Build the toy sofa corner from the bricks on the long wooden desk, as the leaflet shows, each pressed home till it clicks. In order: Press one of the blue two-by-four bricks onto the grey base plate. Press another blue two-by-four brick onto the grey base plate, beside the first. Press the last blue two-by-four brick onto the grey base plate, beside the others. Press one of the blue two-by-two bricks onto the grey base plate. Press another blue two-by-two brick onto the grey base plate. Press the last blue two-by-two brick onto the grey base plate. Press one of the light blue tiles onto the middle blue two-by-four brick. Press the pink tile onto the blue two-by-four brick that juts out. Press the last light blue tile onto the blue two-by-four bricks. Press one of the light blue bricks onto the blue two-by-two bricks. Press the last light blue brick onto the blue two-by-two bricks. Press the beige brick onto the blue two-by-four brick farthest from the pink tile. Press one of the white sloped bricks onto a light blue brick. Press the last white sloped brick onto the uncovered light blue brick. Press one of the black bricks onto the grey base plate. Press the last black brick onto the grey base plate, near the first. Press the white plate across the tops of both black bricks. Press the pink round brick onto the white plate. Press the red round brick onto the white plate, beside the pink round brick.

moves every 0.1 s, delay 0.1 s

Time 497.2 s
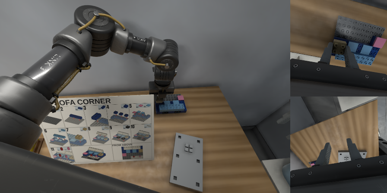C552 R611602297500600500497500400042e647515252 L518643357499599512600500507031e465546343 E515552

hold
hold
L500508499
L500515499
L499515498
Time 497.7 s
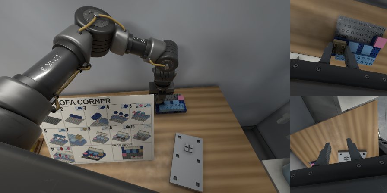C552 R611602297500600500497500400042e647515252 L518645357499599512600500507031e465547343 E515552

L500509498501500500500
L500505498
L500504498
L500503500
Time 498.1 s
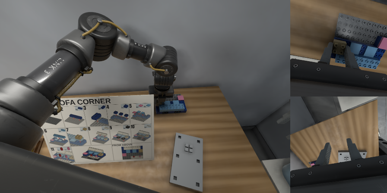C552 R611602297500600500497500400042e647515252 L518649356499599513600500507031e465550342 E515552

L500504500
L500504500
L500505500
L500507500
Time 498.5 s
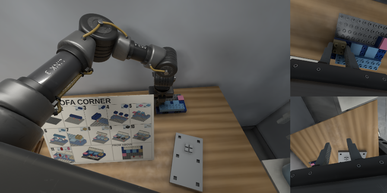C552 R611602297500600500497500400042e647515252 L518650357499599513600500507031e465551343 E515552

L499508500
hold
L499506500
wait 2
L500503500
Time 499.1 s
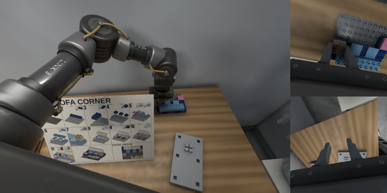C552 R611602297500600500497500400042e647515252 L518651357499599513600500507031e466552343 E515552

L500500500499500500512
hold
hold
hold
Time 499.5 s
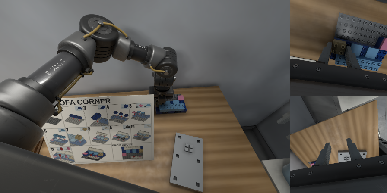C552 R611602297500600500497500400042e647515251 L518651356499599512600500507042e465552342 E515552

L499497499
L500489499
L503479497500502500500
L514473484500507500500
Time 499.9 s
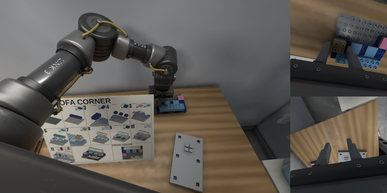C552 R611602297500600500497500400042e647515252 L518648356499599512600500507043e465551342 E515552

L526473471499512500500e519477493
L534473461498515501500
L535474459498516501500
L534475458498517501500
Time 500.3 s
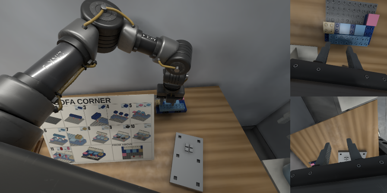C552 R611601297500600500497500400042e647514252 L528636345501599511600500491043e471542340 E515552

L531475458497517500500
L523474456497518500500
L515471454497520501500
L502470453498521501500e509469489
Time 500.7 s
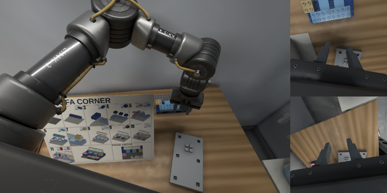C552 R611601297500600500497500400042e647514251 L539626327503600507594500466043e482535335 E515552

L490470454498520501500e502463490
L476471458498519501500e491464495
L466473462497518502500e483472500
L460475466497517502500e478476503
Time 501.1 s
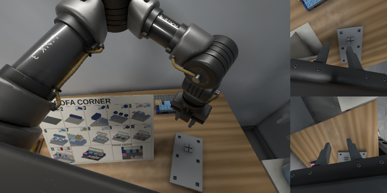C552 R611602297500600500497500400042e647515252 L534615310502600505581501442043e483522331 E515552

L458476468498517502500e478477502
L459478470498515501500e479478500
L463480473498513501500
L471485479498510501500
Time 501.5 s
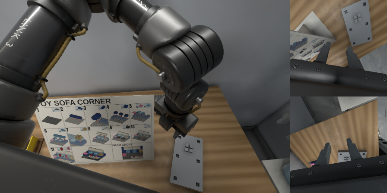C552 R611602297500600500497500400042e647515252 L519605297501600502566500425043e475512331 E515552

L480489485499507502500
L490495493499503501500
hold
hold
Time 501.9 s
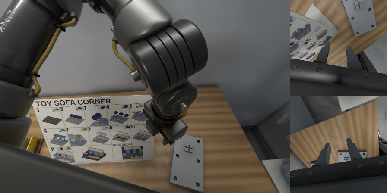C552 R611602297500600500497500400042e647515252 L512602291500600501559500419043e471508330 E515552

L500500500
hold
B500500503
B500500510
B500500522
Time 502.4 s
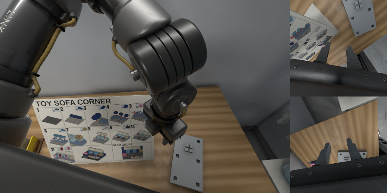C552 R611602297500600500497500400042e647515252 L512602291500600500559500420043e471508331 E515552

R499500501 B500500534
L498500501 B500500546
R498499502 B500500554
B500500563
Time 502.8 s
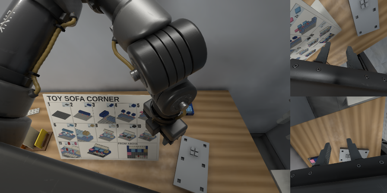C552 R611602297500600500497500400042e647515252 L511602292500600500559500420043e471508331 E515552

L499500500 B500500571
R499500500 B500500577
B500500580
B500500583
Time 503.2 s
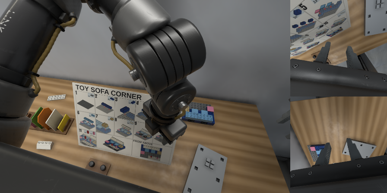C552 R611602298500600500497500400042e647515252 L511602292500600500559500420043e470508331 E515552

B500500584
B500500582
B500500580
B500500574
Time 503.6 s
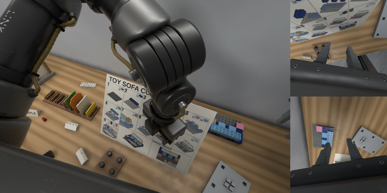C552 R610602298500600500497500400042e647515252 L511602292500600500559500420043e471508331 E515552

B500500568
B500500561
B500500551
B500500541
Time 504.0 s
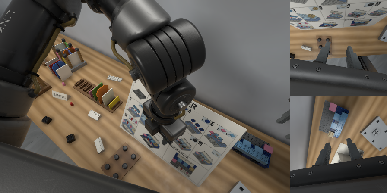C552 R611602298500600500497500400042e647515252 L511602292500600500559500420043e471508331 E515552

R501500499 B500500530
R501500498 B500500518
L501500499 B498500507
R501500498 B490500502
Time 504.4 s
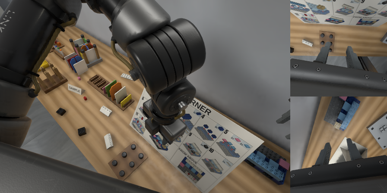C552 R611602297500600500497500400042e647515252 L511602292501600500559500420043e471508331 E515552

B477500503
B462500506
R498497496 B450500508
B442500510
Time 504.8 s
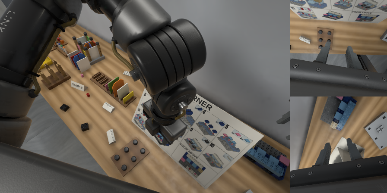C552 R610602297500600499497499400042e646515250 L511602291500600500559500420043e470508329 E515552

B437499511
B437499511
B441499509
B448500507
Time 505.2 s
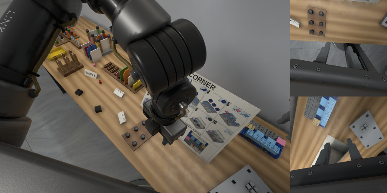C552 R611602297500600500497500400042e647515252 L511602292500600500559500420043e471508331 E515552

B460500506
B473500504
hold
hold
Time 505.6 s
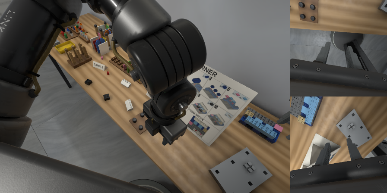C551 R611602298500600501497501400042e647515253 L512602292500600501559500420043e471508332 E515552

hold
hold
hold
hold
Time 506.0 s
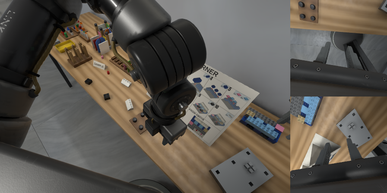C552 R611602297500600500497500400042e647515251 L511602291500600500559500420043e470508330 E515552

hold
hold
hold
hold
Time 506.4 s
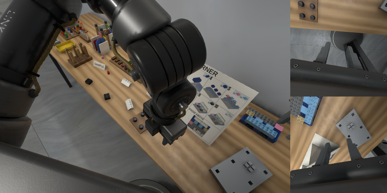C552 R611602297500600500497500400042e647515252 L511602291500600500559500420043e471508331 E515552

L500499499
L499498502500498500500
L497496507500494500500
L493499518500484500537
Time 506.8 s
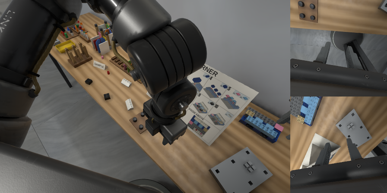C552 R611602297500600500497500400042e647515252 L511601292500600500560500420043e471508331 E515552

L487507531499471501500
L483516542499462501500
L481520547498457501500
L481521549499456500500
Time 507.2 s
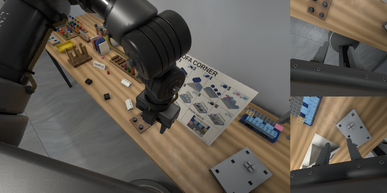C552 R611602297500600500497500400042e647515252 L507604303499600499584500445058e461511336 E515552

L481520548499456500500e462520513
L482520547499456500500
L482520547499456500500
L482520548499456500500
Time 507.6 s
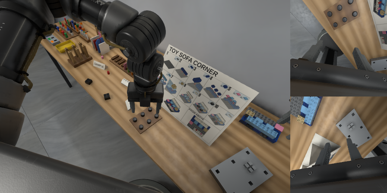C552 R611602297500600500497500400042e647515252 L499612322500600496600500505080e445520342 E515552

L481520549499456500500
L482520548499456499500
L482520548499456499500e475520503
L483520548500457499500e479519502
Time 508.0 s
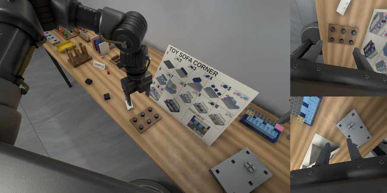C552 R611602297500600500497500400042e647515252 L492620341503600495578501562080e433530344 E515552

L483520549500456499500e485517501
L483520549500456498500
L483519549500456498500
L482520549501456498500
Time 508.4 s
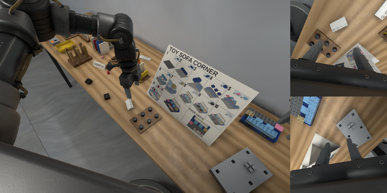C552 R611602297500600500497500400042e647515252 L485628361507600497528501596080e426537345 E515552

L483520549501456498500
L483520549501456498500
L483521549501457499500
L484522546502460499500
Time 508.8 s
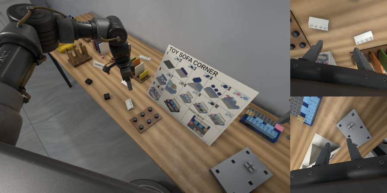C552 R611602297500600500497500400042e647515252 L477637381510599502466501594080e424547345 E515552

L486523541502464499500
L489522531502472499500
L495520519501483500500
L499514509501492500500
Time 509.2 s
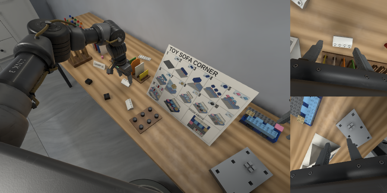C552 R611602297500600500497500400042e647515252 L470646397508599508425500566080e430556345 E515552

hold
L501501501
hold
hold
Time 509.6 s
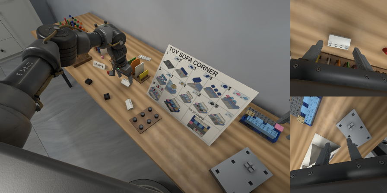C552 R611602297500600500497500400042e647515252 L470650400507599509421500561080e433559345 E515552

hold
hold
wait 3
L500508500
L500516501
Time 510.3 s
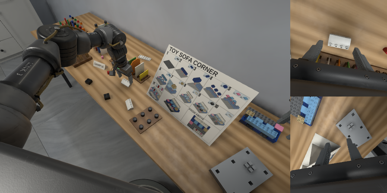C552 R611602297500600500497500400042e647515252 L470650400507599510421500561080e433559345 E515552

L499519500
L500515500
L499509500
L500503500e502499500
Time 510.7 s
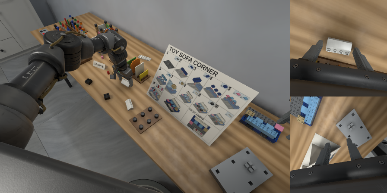C552 R611602297500600500497500400042e647515252 L470657399507599509421500561080e435563345 E515552

hold
L500499500500500500460
L500500500500500500460
L500500500500500500460
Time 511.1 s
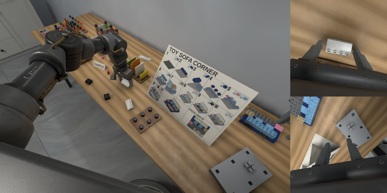C552 R611602297500600500497500400042e647515252 L470657400507599509421500561080e436563345 E515552

L500500500500500500460
L500500500500500500460
L500500500500500500490
L500498500500500500490
L500488499500500500490
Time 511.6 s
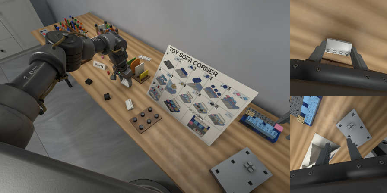C552 R611602297500600500497500400042e647515252 L470657400507599509421500561063e436563345 E515552

L502477497500501500500
L510468485500506500500
L520466472499512500500
L527469461499517501500
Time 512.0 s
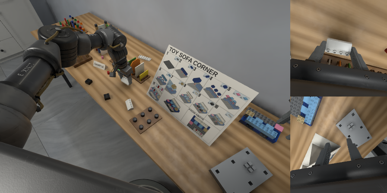C552 R611602297500600500497500400042e647515252 L472650398508599509423500563063e432558345 E515552

L531476455498520501500e497480502
L532482453498521502500e504484502
L533484452498521502500e509486502
L533485452498521502500e515486501
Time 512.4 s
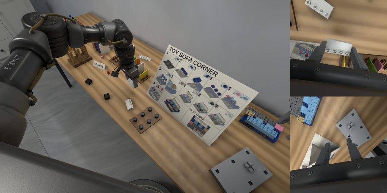C552 R611602297500600500497500400042e647515252 L483639381508599506441500581063e429550346 E515552

L533486452498521501500e521479500
L533487451499521502500e524479500
L532487452499521502500e527483499
L533486452499521502500
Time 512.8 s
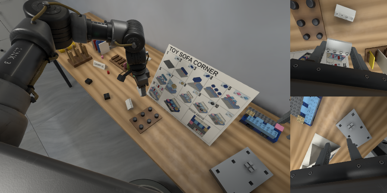C552 R611601297500600500497500400042e647515252 L496633362507600503467500594063e437542346 E515552

L532487453499521502500e534482496
L533486453499521501500e539477493
L532486453499521502500
L532486452499521502500
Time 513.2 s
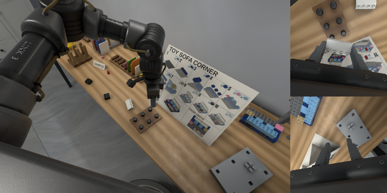C552 R611602297500600500497500400042e647515252 L510628343505600501496500600063e450535344 E515552

L532486453500521502500
L532486454500521501500
L532486454500521501500
L531487456500520501500
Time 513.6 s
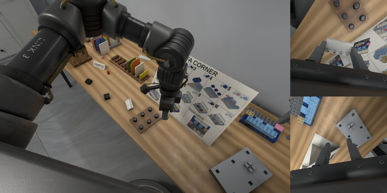C552 R611602297500600500497500400042e647515252 L523622325502600499525500597063e467530340 E515552

L528488460501518501500e539487479
L521491469501513501500e530488482
L514494479500509501500
L507497490
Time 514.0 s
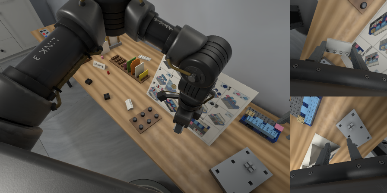C552 R611602297500600500497500400042e647515252 L534617309500600500548500588063e482525332 E515552

L502499497499502500500
hold
hold
hold
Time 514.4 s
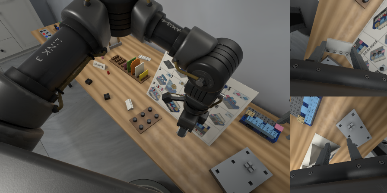C552 R611602297500600500497500400042e647515252 L536617306500600499552501585063e485525331 E515552

B500500496
B500500484
B500500466
R501500498 B500500449
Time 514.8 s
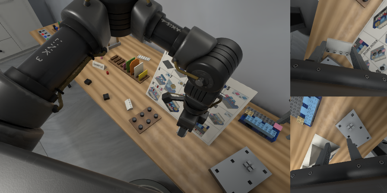C552 R611602297500600500497500400042e647515252 L536617306500600499552501585063e485525331 E515552

L502499498 B500500436
B500500431
R501500499 L501500499501500500500 B500500431
B500500437
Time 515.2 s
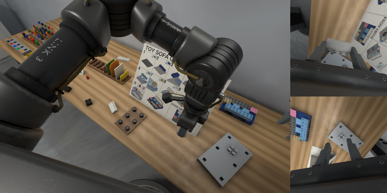C552 R611602297500600500497500400042e647515252 L536617306500600499552501585063e485525331 E515552

B500500446
B500500461
R499499501 B500500479
R498499502 L498500501 B504500489
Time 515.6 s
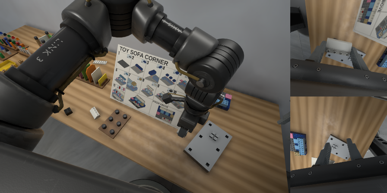C552 R611602297500600500497500400042e647515251 L536617306500600500552500585063e485525331 E515552

R497499502 L497500501 B516500484
B531499467
R502502503 L502501503 B545498450
B554497440
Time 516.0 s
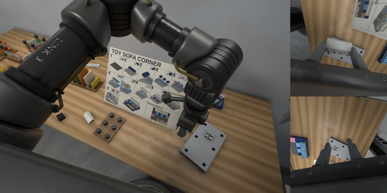C551 R611601298500600501497501400042e649515253 L536616306500600501552499585063e487525332 E515552

R504502500 B561496434
B560496434
B557497439
B547498450
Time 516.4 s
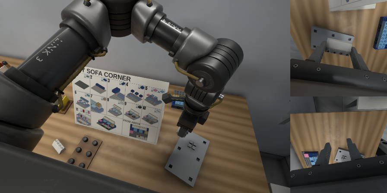C552 R611602297500600500497500400042e647515251 L536617306500600500552500585063e485525330 E515552

B535498462
R498499498 B520499477
R498498498
L497498497
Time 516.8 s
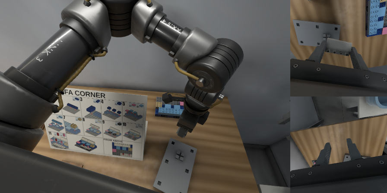C552 R611602296499600500497500400042e647515250 L536617305499600500552501585063e484525329 E515552

hold
hold
hold
hold
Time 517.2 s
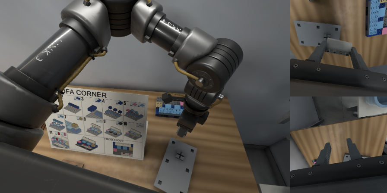C552 R611602297500600500497500400042e648515252 L536617306500600500552500585063e486525331 E515552

hold
R498499499
hold
hold
